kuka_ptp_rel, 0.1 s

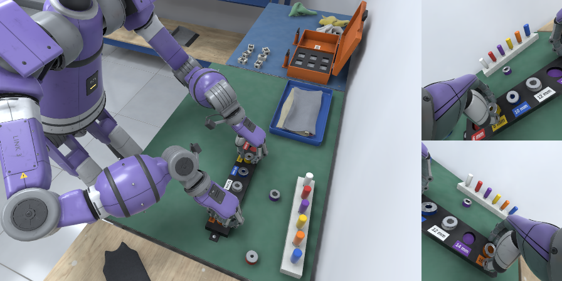R joints 69 45 -63 108 26 -71 59, 527 -157 33, 0 0 -100, 100 1 0, 39, tips 15 19 124, 23 74 125, 6 73 125, -10 42 59. L joints 53 18 -40 105 7 -86 43, 526 64 37, 0 0 -100, -100 -1 0, 22, tips 15 -29 124, 23 -65 125, 6 -67 125, -10 -43 56. Torso joints 437. Base. Camera 648 -516 731, -27 63 -73, 92 40 0

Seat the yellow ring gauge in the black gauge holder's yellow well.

R: PTP_REL {A1 0.15, A2 0.07, A3 0.12, A4 0.23, A5 0.20, A6 -0.27, A7 -0.06}
R: GRIP(42.8)
R: SET_index({index_x 1.0, index_y -1.8, index_z 0.0})
R: SET_ring({ring_x 0.1, ring_y -1.5, ring_z 3.3})
L: PTP_REL {A1 -0.11, A2 -0.02, A3 -0.05, A4 -0.20, A5 -0.10, A6 0.28, A7 0.03}
L: GRIP(7.6)
